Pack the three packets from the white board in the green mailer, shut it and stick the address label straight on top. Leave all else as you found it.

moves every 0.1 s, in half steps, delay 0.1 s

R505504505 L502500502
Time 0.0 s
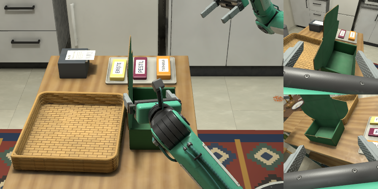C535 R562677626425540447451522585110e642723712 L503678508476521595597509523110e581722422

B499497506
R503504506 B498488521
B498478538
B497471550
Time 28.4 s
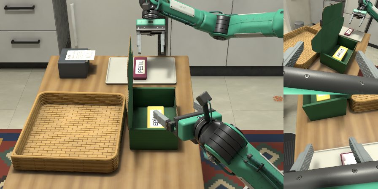C535 R507715635498566425400500503075e587724701 L522678492456520587590509543110e616722424

R481508599
R479508599500500500500e487482498
R479508599498500500500
R479508599
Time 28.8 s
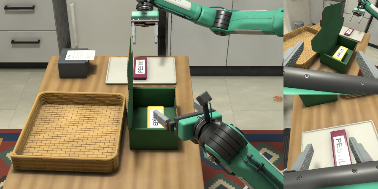C535 R502716657498565424400500502075e588721705 L522678492456521587590509543110e616722424

R480506593
R488506559e488470500
hold
hold
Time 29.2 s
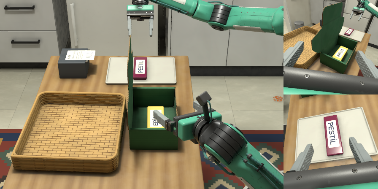C535 R498717672498564423400500503075e586715706 L522678492456521587590509543110e616722424

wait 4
R500502502
hold
hold
hold
R499526474498500500497
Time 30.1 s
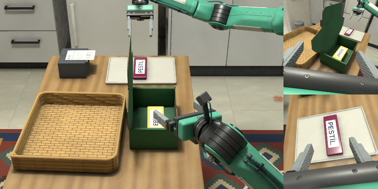C535 R498717672498564424400500503075e586714706 L522678492456521587590509543110e616722424

R498548445
R498556433500500500500
R498552435500500500497
R499554439
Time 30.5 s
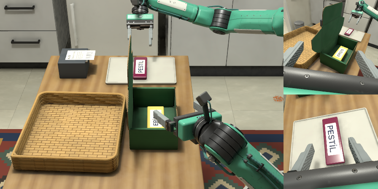C535 R497725662498564423400500503072e587720704 L522678492456521587590509543110e616722424

R499554449
R500552465
R501548482
R501536494
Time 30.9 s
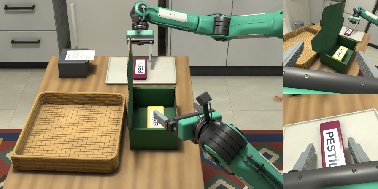C535 R497737650498564423400500503069e588727701 L522678492456521587590509543110e616722424

R500526500500502500497
hold
hold
R502502502500500502497
